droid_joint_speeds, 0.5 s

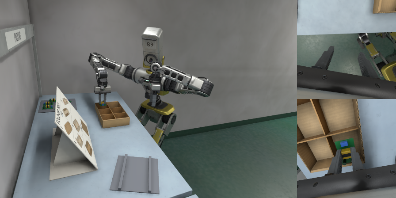R joints 120 52 -117 124 104 -79 5, 358 -196 82, 0 0 -100, 87 -49 0, 21. L joints 117 57 -87 118 116 -105 20, 340 220 211, 0 0 -100, -71 -71 0, 60. Torso joints 299. Base. Camera 1182 757 615, -77 -52 -36, -59 80 9

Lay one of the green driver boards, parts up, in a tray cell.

[-0.10, 0.00, -0.04, 0.02, -0.12, 0.08, 0.03, 1.00, 0.00, 0.00, 0.00, 0.00, 0.00, 0.00, 0.00, 0.45, 0.000, 0.000, 0.000, 0.000]
